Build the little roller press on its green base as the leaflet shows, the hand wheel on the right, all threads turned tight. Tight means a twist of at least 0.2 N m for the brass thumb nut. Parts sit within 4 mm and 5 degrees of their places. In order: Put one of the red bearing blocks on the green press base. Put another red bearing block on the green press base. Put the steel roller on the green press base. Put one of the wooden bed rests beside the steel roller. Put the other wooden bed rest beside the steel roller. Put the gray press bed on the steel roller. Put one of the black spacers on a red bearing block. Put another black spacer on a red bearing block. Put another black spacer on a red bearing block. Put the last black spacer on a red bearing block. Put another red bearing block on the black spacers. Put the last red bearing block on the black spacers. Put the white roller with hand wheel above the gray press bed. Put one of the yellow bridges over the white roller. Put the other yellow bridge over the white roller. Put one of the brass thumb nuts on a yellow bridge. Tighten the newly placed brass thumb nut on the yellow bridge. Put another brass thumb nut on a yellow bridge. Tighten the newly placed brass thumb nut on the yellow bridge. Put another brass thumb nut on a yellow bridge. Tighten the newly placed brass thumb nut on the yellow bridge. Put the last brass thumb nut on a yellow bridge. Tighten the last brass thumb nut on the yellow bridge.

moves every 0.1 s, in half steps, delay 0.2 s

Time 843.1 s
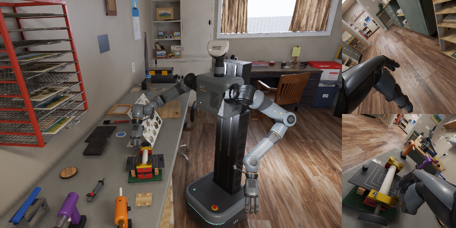C523 R451674529499600501489501401041t507513623i526571624m506571624r487540566e478643636 L600733470500600499518501598096t517513622i529394623m506393625r482393621e669642540

R481502465t508508501
R469500481t504512500
R461500499t501513500
R459500517t494513499 L497500501
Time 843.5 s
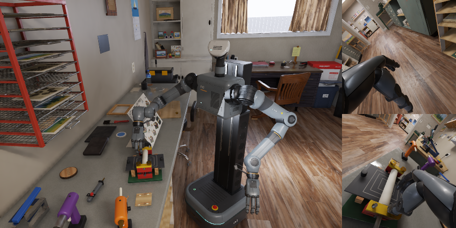C523 R450675522501600501489501401042t526512625i526571624m506571624r487540566e477642629 L601733470500600500518500598096t517513622i529394623m506393625r482393621e670642540

R467502531t490509499
R480504540t487502500 L495498501
R501508540t489494501
R517508534t490486503 L497498501
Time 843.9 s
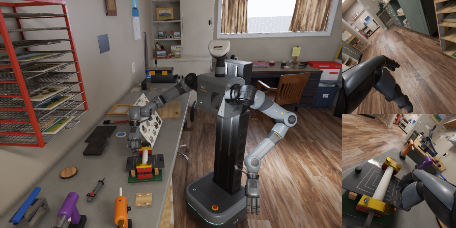C523 R446674526500600500489500401017t523537621i526571624m506571624r487540566e477642632 L601733469500600500518500598096t517513622i529394623m506393625r482393621e670642541

R529506522t491478504
R533504508t494470506
R532504494t496465506
R521506485t497462506
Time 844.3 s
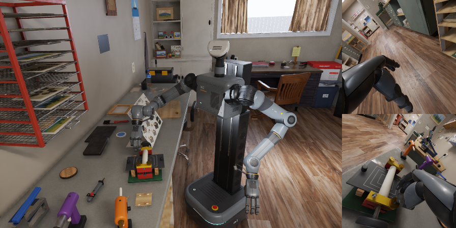C523 R450675527500600500489500401010t513544618i526571624m506571624r487540566e478643636 L600733469500600500518500598096t517513622i529394623m506393625r482393621e670642540

R501508479t499464504
R479512480t502467502 L502500501
R464514490t505472501
R457516509t503478500 L499498502
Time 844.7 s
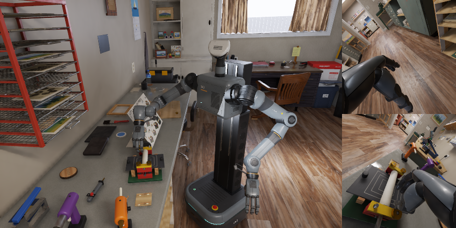C523 R451673521500600500490500401036t517518624i526571624m506571624r487540566e478642630 L601733469500600500518500598096t517513622i529394623m506393625r482393621e670642540

R457516528t498483499
R467518543t495484500
R479518553t489483500
R497518559t486479500e504500554 L495496504
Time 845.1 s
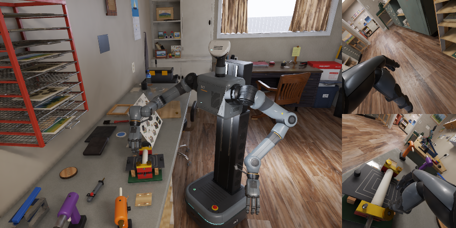C523 R447673523501600500489500401031t527523623i526571624m506571624r487540566e477641630 L601733469500600500518500598096t517513622i529394623m506393625r482393621e670642541

R513518559t484472501
R517520553t487466502
R509520536t488461502
Rt497492500
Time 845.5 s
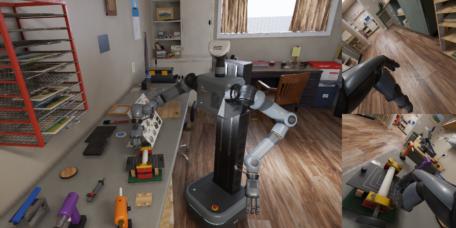C523 R449674532500600501489501401039t515515624i526571624m506571624r487540567e478641639 L601733470500600500518500598096t517513622i529394623m506393625r482393621e670642540

R501506498t502502500 L502502497
R504504498t504506500 L505502499
Rt505509500
R500498500t504510500
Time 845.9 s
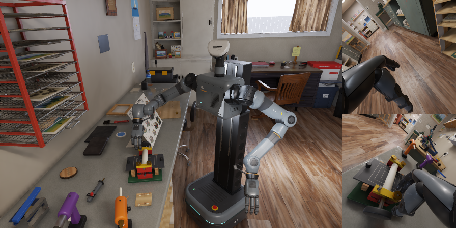C523 R449676533500600501489501401043t513512624i526571624m506571624r487540567e478642640 L600733469500600500518500598096t517513622i529394623m506393625r482393621e670642540

Rt503508500
hold
hold
R501500503t500502500
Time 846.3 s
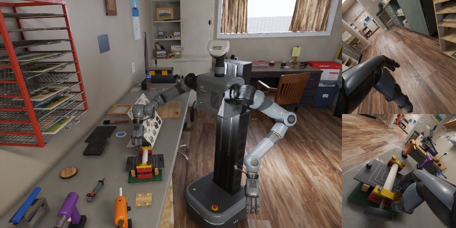C523 R450675533500600501489501401033t517521624i526571624m506571624r487540567e478642640 L601733469500600500518500598096t517513622i529394623m506393625r482393621e670642540

R500502504498492499500t500501500 L497498501
R498502503498456499500
R496502502500418500500
R497500501500402500500
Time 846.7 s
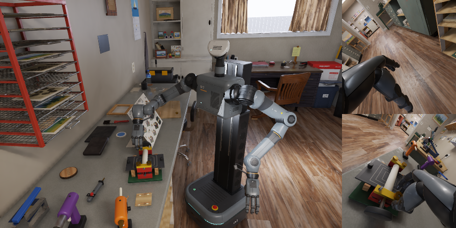C523 R450676533500600500504500400031t517523624i526571624m506571624r487540567e477641639 L601733470500600500518500598096t517513622i529394623m506393625r482393621e670642540

R501498498500404500500
R501496498500440500500
R501496498500478500500
hold
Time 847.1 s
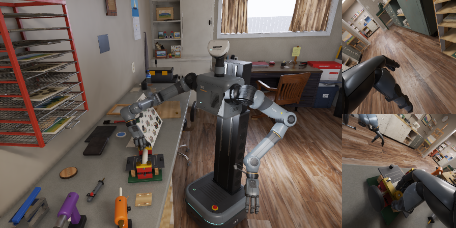C523 R450676533500600500561500421031t517523624i526571624m506571624r487540567e473635628 L601733469500600500518500598096t517513622i529394623m506393625r482393621e670642540

hold
hold
R500502500
R502502501
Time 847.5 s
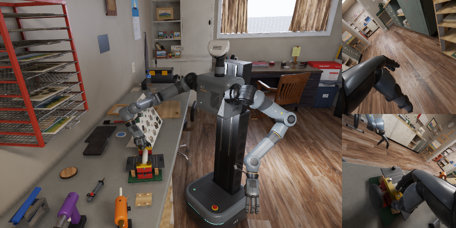C523 R450675533500600500563500422031t517523624i526571624m506571624r487540567e473634627 L601733470500600500518500598096t517513622i529394623m506393625r482393621e670642540

R501502503 L500500500
hold
hold
hold
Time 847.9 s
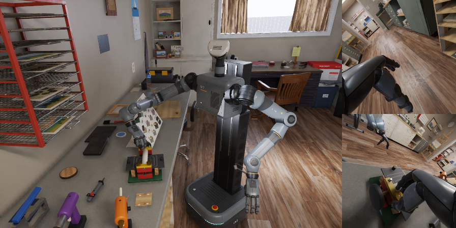C523 R450676533500600500563500422031t517523624i526571624m506571624r487540567e473635628 L601733470500600500518500598096t517513622i529394623m506393625r482393621e670642540

R500498500t500506500i500496500m500495500
R502494501500504500500
R500494500t500506500i500496500m500495500
R500496500500504500500t500501500i500502500m500495500
R501498498t500501499i500501500m500499500
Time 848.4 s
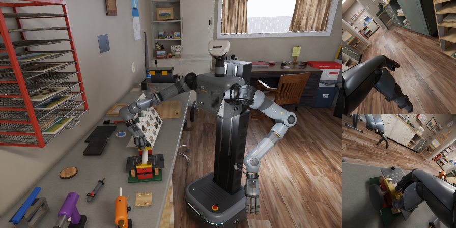C523 R450675534500600500561500421022t517528624i525567624m506566625r487540567e473635628 L601733470500600500518500598096t517513622i529394623m506393625r482393621e670642540

R501500498500502500500t501512496i500495499m500495498r500500499
Rt502525492i499488497m500490495r500500497
R500498500500502500500t503532487i499485495m500486493
R501498498500514500500i499488496r500500497
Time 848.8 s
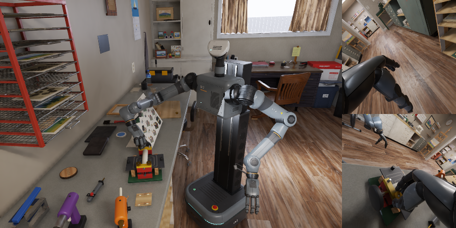C523 R450675534500600500560500420018t517530623i525564624m506565624r487540565e473635629 L601733470500600500518500598096t517513622i529394623m506393625r482393621e670642540

R501498498500536500500t503530488i499488496m500486494r500500497
R501498498498550499500
R501498498498554499500r500500497
R499498497500556500500
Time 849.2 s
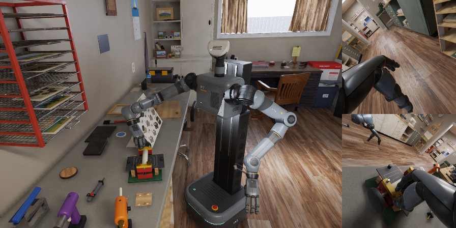C523 R450675534501600500535500406016t516531623i525562623m506565624r487540561e474637634 L601733470500600500518500598096t517513622i529394623m506393625r482393621e670642540

R499498497500556500500r500500497
R499498497499554502500
R498498499499554502500
R498498499500558500500r500501499
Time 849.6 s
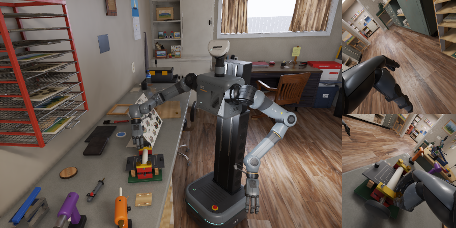C523 R450675534500600501499501400016t515531623i525562623m506565624r487541558e477639641 L601733470500600500518500598096t517513622i529394623m506393625r482393621e670642540

R498496499500564500500
R498496499500568500500
R497498501500570500500m500484493r500501499
R496496502500562500500
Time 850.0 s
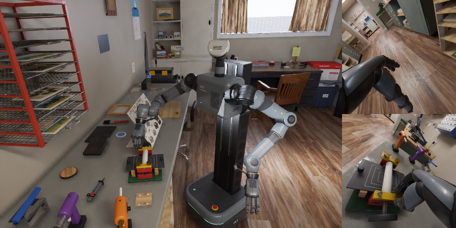C523 R451675533501600500449501414016t512532623i525561623m506567625r487541557e480645641 L601733469500600500518500598096t517513622i529394623m506393625r482393621e670642540

R496496502501542503500
R496496502501528503500
R499500502500500500500
hold
